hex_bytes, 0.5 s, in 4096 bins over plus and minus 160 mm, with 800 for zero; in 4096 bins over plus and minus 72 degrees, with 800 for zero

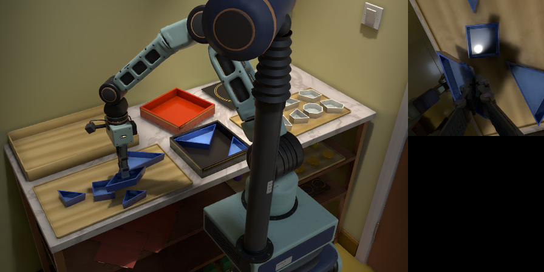R -243 913 1102, 2 100 -8, -42 8 90, 2. Base. Camera 1830, 0 58 82, 100 -1 0

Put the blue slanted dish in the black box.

1F88B47E87FD7EF7AFFFF800800800
